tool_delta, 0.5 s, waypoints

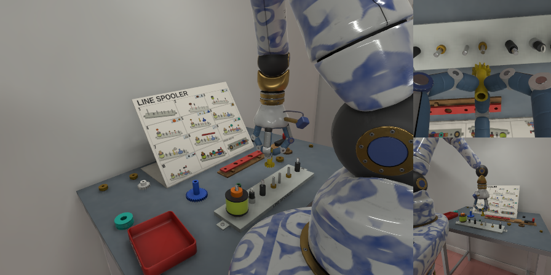R 154 279 578, -2 100 2, -99 -1 -11, 9, tips 0 -13 132, 10 5 132, -11 6 132. Base. Camera 1185, -3 35 94, 100 8 0

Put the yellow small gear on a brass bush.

R516495506501502499491t500506496i491495494m508494494 B500500500
